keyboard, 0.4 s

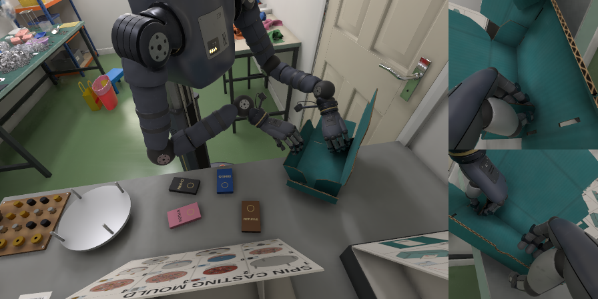R 186 561 539, 34 92 -19, 81 -39 -45, 38, tips 15 20 124, 21 72 125, 4 74 125, -12 72 122, -28 76 109. L 363 615 564, 40 89 -23, 29 12 95, 0, tips 16 -38 124, 22 -51 124, 3 -48 124, -12 -49 120, -27 -50 108. Base. Camera 634, -6 71 70, 100 9 0

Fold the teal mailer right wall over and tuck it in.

R> d6 f13 s6 q1 x10 thumb 0 4 0 index 0 -5 0 middle 0 -5 0 ring 0 -7 0 little 0 -7 0 L> r2 thumb 0 3 2 index 0 0 1
